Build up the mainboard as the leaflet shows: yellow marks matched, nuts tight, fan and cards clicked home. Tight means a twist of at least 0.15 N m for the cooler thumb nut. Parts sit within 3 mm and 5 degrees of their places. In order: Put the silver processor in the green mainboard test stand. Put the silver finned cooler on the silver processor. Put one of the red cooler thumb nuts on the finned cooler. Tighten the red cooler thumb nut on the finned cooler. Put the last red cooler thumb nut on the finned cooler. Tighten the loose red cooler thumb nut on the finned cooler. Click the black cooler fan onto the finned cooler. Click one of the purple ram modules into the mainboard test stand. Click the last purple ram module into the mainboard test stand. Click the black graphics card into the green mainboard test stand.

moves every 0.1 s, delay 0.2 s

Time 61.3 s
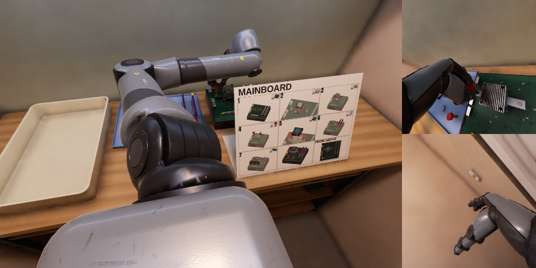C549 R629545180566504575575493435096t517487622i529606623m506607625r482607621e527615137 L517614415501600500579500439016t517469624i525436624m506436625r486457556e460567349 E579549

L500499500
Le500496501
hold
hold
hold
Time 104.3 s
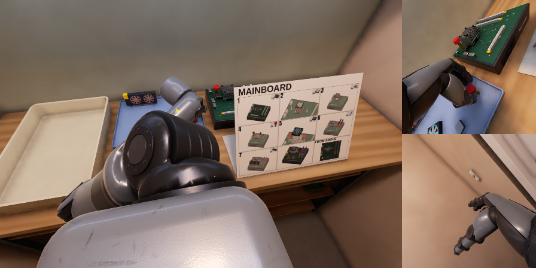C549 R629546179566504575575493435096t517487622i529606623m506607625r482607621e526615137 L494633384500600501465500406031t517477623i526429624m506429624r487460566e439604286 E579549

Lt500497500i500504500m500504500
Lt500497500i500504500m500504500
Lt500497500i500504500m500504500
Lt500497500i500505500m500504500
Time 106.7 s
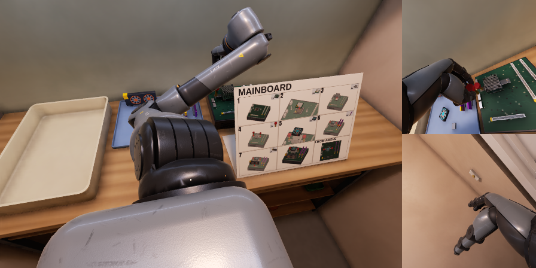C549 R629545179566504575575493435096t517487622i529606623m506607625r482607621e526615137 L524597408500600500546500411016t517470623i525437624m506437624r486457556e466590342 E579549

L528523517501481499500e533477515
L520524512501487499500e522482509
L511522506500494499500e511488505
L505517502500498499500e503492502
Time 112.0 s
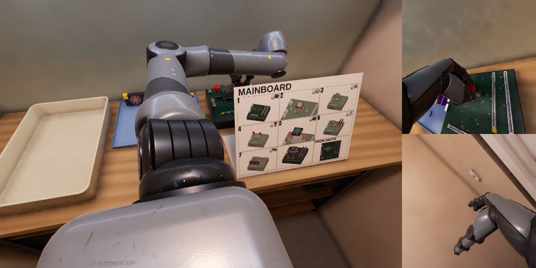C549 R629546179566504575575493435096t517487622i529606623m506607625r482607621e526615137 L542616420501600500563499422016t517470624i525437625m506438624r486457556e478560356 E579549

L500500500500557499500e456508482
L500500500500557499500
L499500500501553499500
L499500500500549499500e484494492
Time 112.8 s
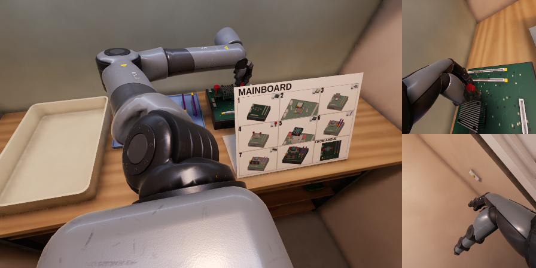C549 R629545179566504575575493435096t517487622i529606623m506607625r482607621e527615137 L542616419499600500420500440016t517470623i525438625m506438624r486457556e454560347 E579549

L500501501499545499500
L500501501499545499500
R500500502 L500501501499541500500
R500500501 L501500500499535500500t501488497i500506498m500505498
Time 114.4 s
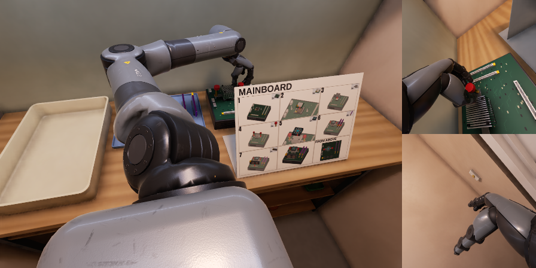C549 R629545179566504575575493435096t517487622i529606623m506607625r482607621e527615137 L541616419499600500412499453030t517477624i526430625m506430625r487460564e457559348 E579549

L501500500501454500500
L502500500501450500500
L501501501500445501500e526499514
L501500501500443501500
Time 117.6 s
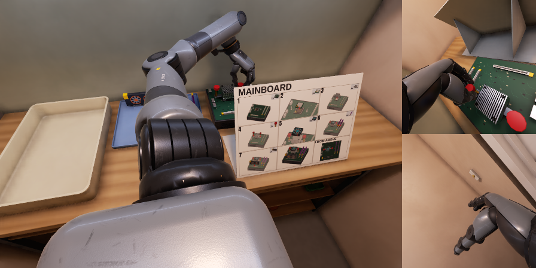C549 R629546180566504575575493435096t517487622i529606623m506607625r482607621e526615137 L541616419500600500408500538019t518471624i525436625m506436625r487458557e477566355 E579549

L500500500500472500500t500503500i500496500m500496500
L500500500500463500500t500505500i501493499m500495500r500501504
L500500500500457500500t500503500i501495499m500497500r500501505
L500499500500455500500r500500507
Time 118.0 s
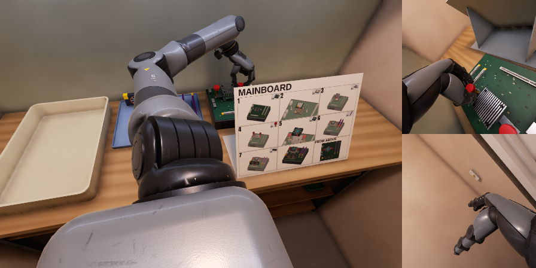C549 R629546180566504575575493435096t517487622i529606624m506607625r482607621e526615137 L541616419499600500400499507025t517474624i525433625m506432625r487458557e469565353 E579549

L501500499500456499500i500500501r500500506e476497488
L502500499500457499500i500501500r500501505e486518489
L501500500500455500500e495522493
L501501501501453500500
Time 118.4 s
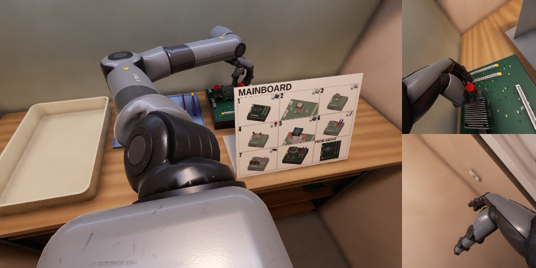C549 R629546180566504575575493435096t517487622i529606623m506607625r482607621e527615137 L541616419500600499417499444030t517477624i526429625m506430625r487459565e456562347 E579549

L501501500501451500500
L501500500500447500500
L501500501500443501500e532498516
L501500502500442501500
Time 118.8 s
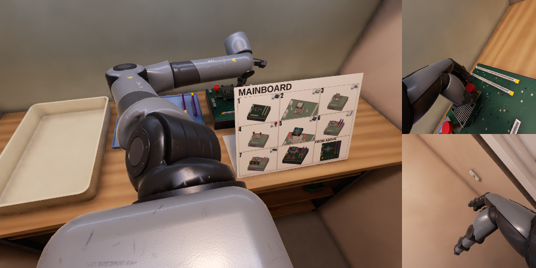C549 R629545180566504575575493435096t517487622i529606623m506607625r482607621e527615137 L542616419501600499474499403030t517477624i526430624m506430625r487460567e456569346 E579549

L500499502500444502500t500495500i500503500m500504500
L499498501500452502500t500494500i500504500m500505500
L499498501500462502500t500494500i500504500m500505500e536501508
L499498500500475501500t500494500i500504500m500505500
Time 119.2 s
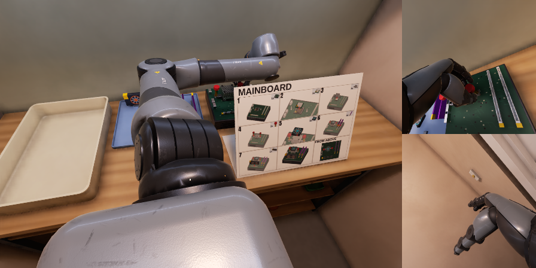C549 R629545179566504575575493435096t517487622i529606623m506607625r482607621e526615137 L542616420501600500555499416025t517474624i525432625m506432625r487460567e472569353 E579549

L499498500500485501500t500499499i500504500m500505500
Li500505500m500501499
Li500505500
Lt501493499i500501500m500504499
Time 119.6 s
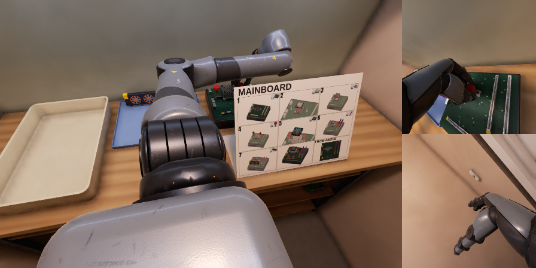C549 R629545179566504575575493435096t517487622i529606623m506607625r482607621e527615137 L542616420500600500580500440019t516473624i525437625m506437625r487460567e484570355 E579549

Lt502485497i500503498m500507498r500500498
Lt501488498i500502499m500505499r500500497
L500500500500505500500t501487497i500504499m500505498r500500497
L500500500500512499500t501486496i500505498m500507497r500500497
L500500500500522499500t501486496i500506498r500500497
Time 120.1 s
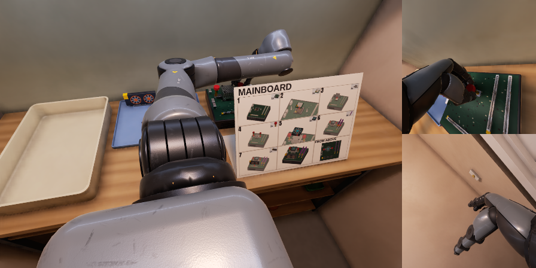C549 R629545180566504575575493435096t517487622i529606623m506607625r482607621e526615137 L542616420500600500579500439017t517471624i525437624m506438625r487460565e484570356 E579549

L500500500500533500500t501485496i500506498m500508497r500500497
L500500500500545500500t501484495i499507498r500500497
L500500500500554500500t502482495m500509497r500500497
L500500499500557500500t502481494i499508498m500510496e458500483
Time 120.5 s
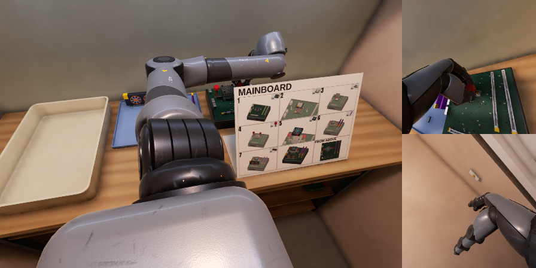C549 R629545180566504575575493435096t517487622i529606623m506607625r482607621e527615137 L542616420501600500556500417016t517471624i525437624m506438624r487460561e475568354 E579549

L500500500500557499500r500499498
L500500500500554499500
L499500500501550499500r500499499e484491493
L499500500500546499500
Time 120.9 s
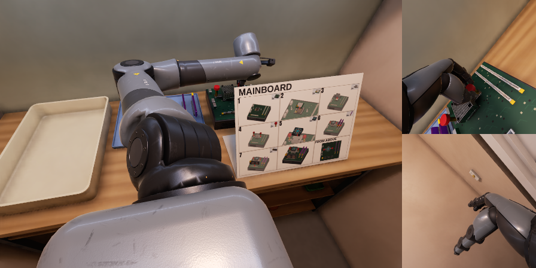C549 R629545180566504575575493435096t517487622i529606623m506607625r482607621e527615137 L542616419499600499475499403016t517470624i525438624m506438625r487460558e458568347 E579549

L499500500500544499500t501481494r500498499
L500501501500543500500
L500501501499544500500
L500501501499546500500
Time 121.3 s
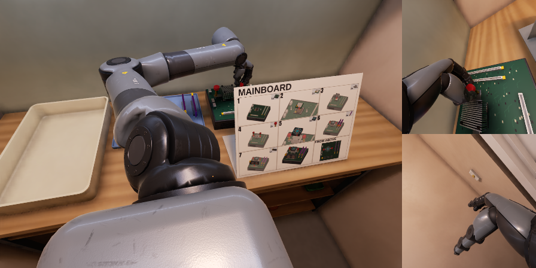C549 R629546180566504575575493435096t517487622i529606623m506607625r482607621e526615137 L542616419500600501413500450016t517470624i525437625m506438625r486458557e456565347 E579549

L500501500499544500500
L500501500499540500500
L500500500499531500500t500491498i500504499m500505498
L500500500499521500500t500501500i500501500m500501500
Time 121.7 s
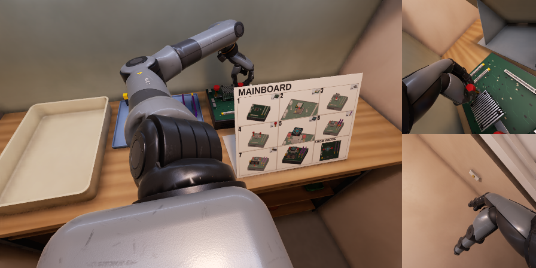C549 R629546180566504575575493435096t517487622i529606623m506607625r482607621e526615137 L541616419500600501400500506016t517470624i525437625m506438625r486457556e467567352 E579549

Li500499500m500499500
L500500500499497500500t500501500i500498500m500498500
L500501500499485500500t499501500i500498500m500498500
L500501500499474501500t500502500i500497500m500497500e471497492
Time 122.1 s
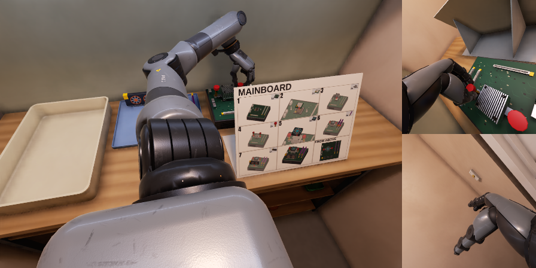C549 R629546180566504575575493435096t517487622i529606623m506607625r482607621e526615137 L541616420500600501408500538019t518472624i525436625m506437625r486457556e477567355 E579549

L500500499500465501500t500506500i501495500m500494500r500501504
L501499499500459500500t500504500r500503506
L500499499500456499500r500503507
L500500499500456499500r500501505e474504486
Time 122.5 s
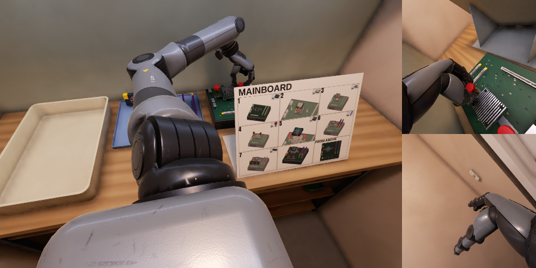C549 R629545179566504575575493435096t517487622i529606623m506607625r482607621e527615137 L541616419499600500400499503025t517475624i525432625m506433625r486457557e466565351 E579549

L501501499500455499500r500500504e483510489
L502500500500454500500
L501500500500453500500r500500502
L501501501500452500500
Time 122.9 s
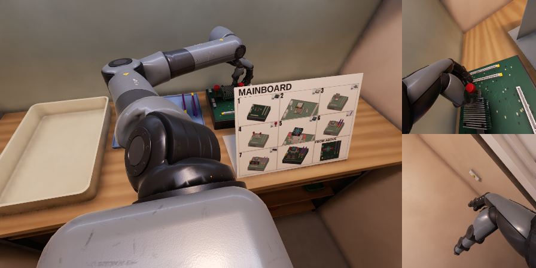C549 R629545180566504575575493435096t517487622i529606623m506607625r482607621e527615137 L542616419500600499425499434031t517477624i526430625m506430625r487460565e454566346 E579549

L501501501500448501500t500499500
L501500501500444501500
L500500502501441501500
L499500502500442501500t500497500i500503500m500503500
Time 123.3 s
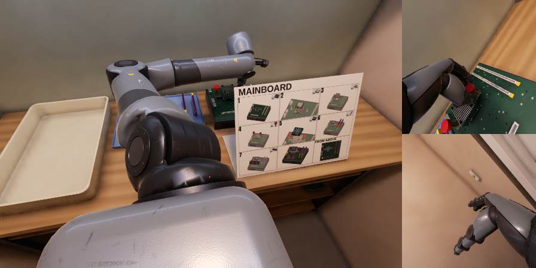C549 R629545180566504575575493435096t517487622i529606623m506607625r482607621e527615137 L542616419501600498480499402030t517477624i526430625m506430625r487460567e458567348 E579549

L499498501500450502500t500494500i499506500m500506500
L499497501500460502500i499506500e538501509
L499498500500472501500t500494500i499506500m500506500
L499498500500484501500t500499500i499506500m500506500
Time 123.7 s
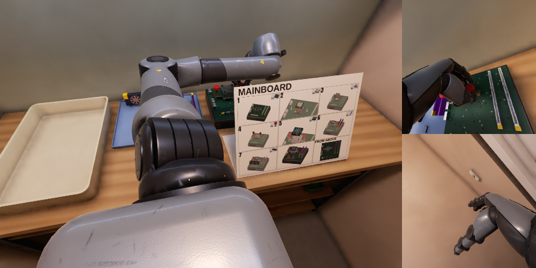C549 R629545179566504575575493435096t517487622i529606623m506607625r482607621e526615137 L542616420501600500564499423022t517473624i525434625m506434625r487460567e479568355 E579549

L499500500499497501500t500500499m500501499
L500500500500508501500t500491497i500504498m500503498r500500499
L500500499500520500500t501483495i500506497m500505497r500500497
L500499499500530500500t502478494i499508497m500508497
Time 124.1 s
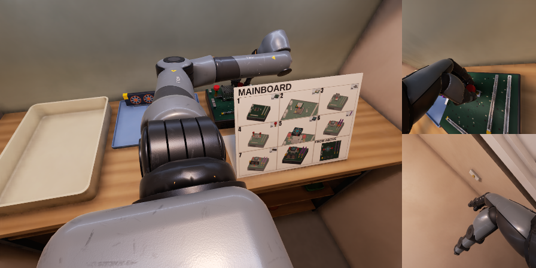C549 R629546180566504575575493435096t517487622i529606623m506607625r482607621e526615137 L541616420501600500577499436019t517473624i525438626m506437625r487460567e482569355 E579549

L500499499500542500500i499509497r500500497
L500500499500553499500r500500497
L499500500500558499500t502481494i499510497r500500497e456501483
L499500500500558500500m500509496r500500497
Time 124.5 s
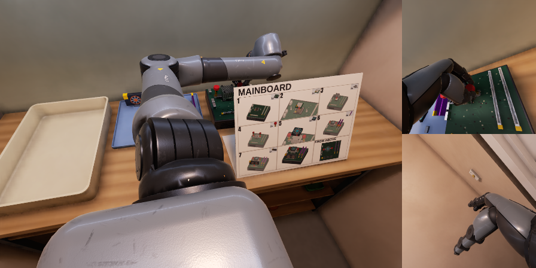C549 R629546180566504575575493435096t517487622i529606623m506607625r482607621e526615137 L542616420500600499534499406016t517470624i525437625m506437625r487460563e466567352 E579549

L499499500501554500500e472498486
L499499500501551499500r500499497e481492491
L499499500500548499500
L499499501500545499500
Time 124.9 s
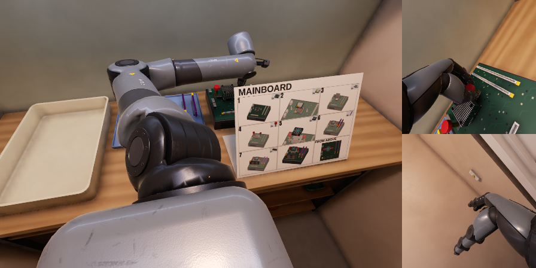C549 R629545179566504575575493435096t517487622i529606623m506607625r482607621e527615137 L542616419499600499461499408016t517470624i525437625m506437624r487460560e456566347 E579549

L499500501500543499500t501482494r500499499
L499500501500544500500
L499500501500546500500
L500500501500545499500
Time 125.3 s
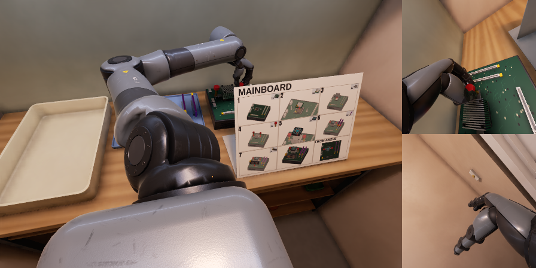C549 R629545180566504575575493435096t517487622i529606624m506607625r482607621e527615137 L542616419499600500408500462016t518470624i525437625m506437624r487458557e458565348 E579549

L500500501499541499500
L500499501499534500500t500489497i500506498m500505498
L500499501500523500500t500498500i500501500m500501500
L500499500500511500500t500501500i500499500m500499500
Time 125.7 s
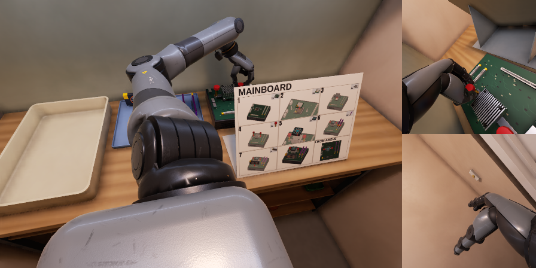C549 R629545180566504575575493435096t517487622i529606623m506607625r482607621e527615137 L541616419500600500402500518016t518470624i525437625m506437624r487458557e470567353 E579549

L500499500500499500500t500501500i500499500m500498500
L500500500500488500500t500502500i500498500m500498500e485497497
L500500500500476500500t500502500i500498500m500498500
L500500500500467500500t499505500i501494500m500495500r500501503
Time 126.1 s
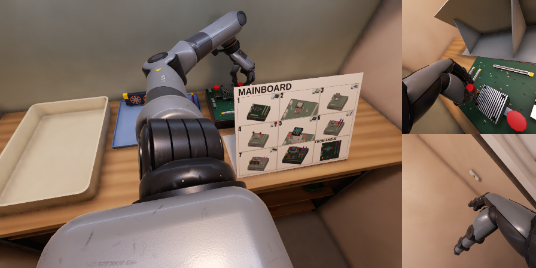C549 R629545180566504575575493435096t517487622i529606623m506607625r482607621e527615137 L541616419500600501407500536020t518472624i525435625m506436625r487458557e476566355 E579549

L500500499500459500500r500501505
L500499500500455500500t499502500i500497500r500501505
L500500499500455499500r500501506e473494488
L501500499500455499500e482507489
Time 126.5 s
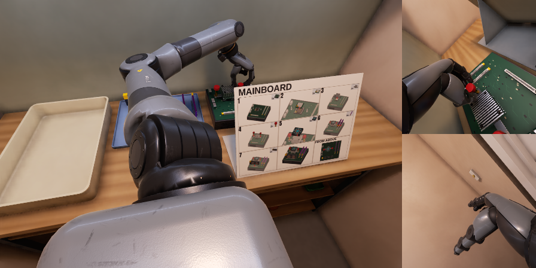C549 R629545180566504575575493435096t517487622i529606624m506607625r482607621e527615137 L541616419499600500402499481030t517476624i526429625m506431625r487459561e459563349 E579549

L502500500500455499500r500500503
L502500501500453500500
L501501501500452501500r500500501
L501500500500448500500
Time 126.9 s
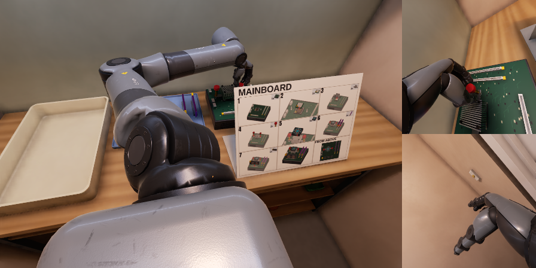C549 R629546180566504575575493435096t517487622i529606623m506607625r482607621e527615137 L542616419500600499429500429030t517476624i526430625m506430625r487460566e454565346 E579549

L500500501500444501500
L500500502500442501500e539496518
L500500502501442501500t500497500i500504500m500502500
L499499501500449502500t500494500i499507500m500505500
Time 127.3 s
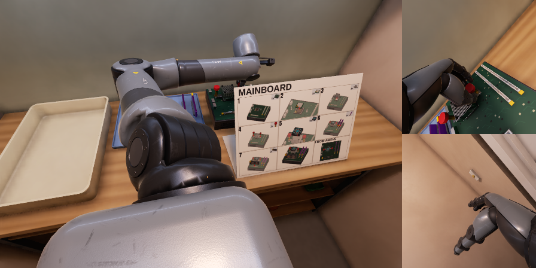C549 R629546180566504575575493435096t517487622i529606623m506607625r482607621e527615137 L542617419501600498500498400030t517476624i526430625m506430625r487460567e461566349 E579549

L499497501500459502500t500494500i499507500m500505500
L499498501500471502500t500494500i499507500m500505500e528503505
L499499500500482501500t500499500i499507500m500505500
L499499500499491501500i500502499m500506500
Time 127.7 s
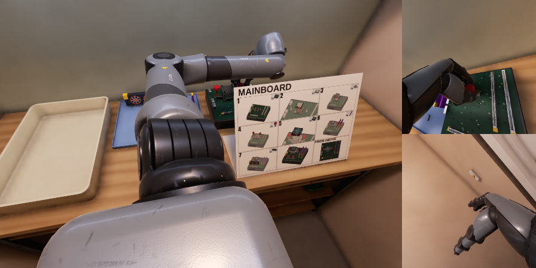C549 R629546179566504575575493435096t517487622i529606623m506607625r482607621e526615137 L542616420502600500568499427021t517472624i525436625m506434625r487460567e479567355 E579549

Lt501491498i500506498m500502499
L500499499500500500500t502483495i499508497m500504497r500500497
Lt502481494i499509497m500505497
Lt502483495r500500497
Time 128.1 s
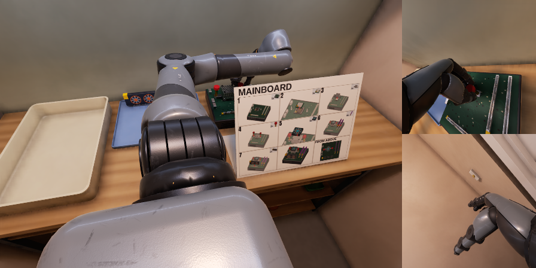C549 R629545179566504575575493435096t517487622i529606623m506607625r482607621e527615137 L542616420500600500580499440018t516472624i525438625m506437625r487460567e484567356 E579549

L499499500500504500500t502483495i499510497r500500497
L499499500500510500500t502485496i499509497r500500497
L500498499500519500500t502484496r500500497
L500499500500529500500r500500497
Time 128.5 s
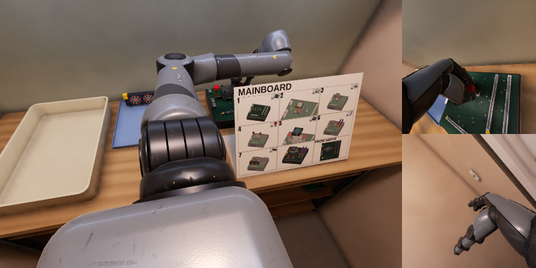C549 R629545179566504575575493435096t517487622i529606624m506607625r482607621e526615137 L542616420501600500578499438016t516471624i525438625m506437624r487460563e483567356 E579549

L500499499500541499500t502485496m500505498
L500499499500552499500t502483495r500499498
L499499499500557499500t502481494i499511496m500507497r500499498e456502483
L499499499501558499500t502480493i499512496
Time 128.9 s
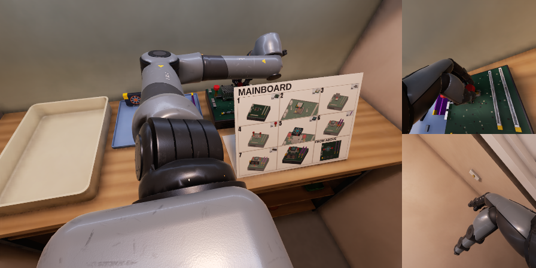C549 R629545180566504575575493435096t517487622i529606623m506607625r482607621e526615137 L542616420500600499545499411016t516471624i525438625m506437624r487460559e472565354 E579549

L499499500501554500500r500499499
L499499500501550499500e483494492
L499499500500547499500r500499499e491487497
L499499501500544499500
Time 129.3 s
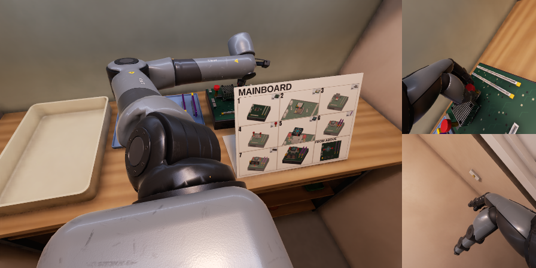C549 R629545180566504575575493435096t517487622i529606623m506607625r482607621e527615137 L542616419499600499462499407016t517470624i525438625m506437624r487459557e456566347 E579549

L499499501500543499500
L499499501500544500500
L500499501500545500500
L500499501499545499500
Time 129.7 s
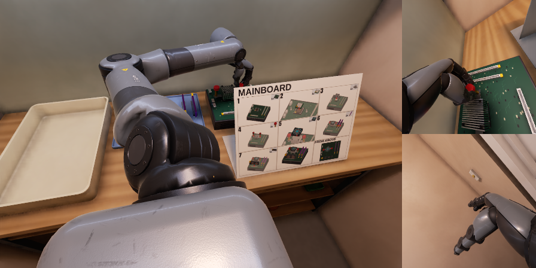C549 R629546180566504575575493435096t517487622i529606623m506607625r482607621e526615137 L542617419500600500412500452016t517470624i525438625m506437624r486458556e455563347 E579549

L500499501499542499500
L500499501500535500500t500487496i499509497m500505498
L501499500500525500500t500496499i500503499m500502499
L501499500499514500500t500501500i500499500m500499500
